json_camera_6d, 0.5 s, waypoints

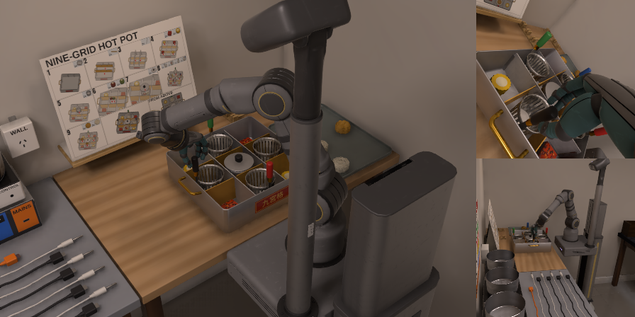R -113 3 1535, 11 74 66, 62 -57 54, 28, tips 13 19 104, 20 60 106, 5 60 106. Base. Camera 1109, -3 -78 -62
{"arm": {"position": [-0.113, 0.003, 1.535], "rotation": [-0.780, -0.346, 0.522, 0.617, -0.571, 0.542], "gripper": 0.028, "thumb": [0.013, 0.019, 0.104], "index": [0.020, 0.060, 0.106], "middle": [0.005, 0.060, 0.106]}, "base": [0.000, 0.000, 0.000]}

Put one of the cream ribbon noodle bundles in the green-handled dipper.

{"arm": {"position": [-0.114, -0.017, 1.519], "rotation": [-0.779, -0.347, 0.523, 0.617, -0.570, 0.542], "gripper": 0.028, "thumb": [0.013, 0.019, 0.104], "index": [0.020, 0.060, 0.106], "middle": [0.005, 0.060, 0.106]}, "base": [0.000, 0.000, 0.000]}
